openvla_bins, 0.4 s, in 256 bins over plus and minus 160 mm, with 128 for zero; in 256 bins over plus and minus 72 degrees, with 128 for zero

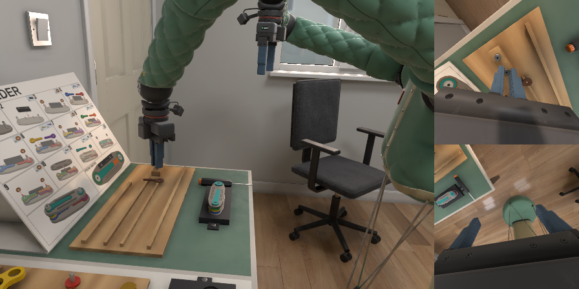R 139 -217 893, -4 95 32, 34 -29 89, 110. L -164 49 852, -4 94 33, 65 27 -71, 11. Base. Camera 1190, 4 -95 -32

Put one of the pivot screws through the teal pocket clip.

128 128 128 128 128 128 255 151 117 95 129 111 122 0 128 128 128
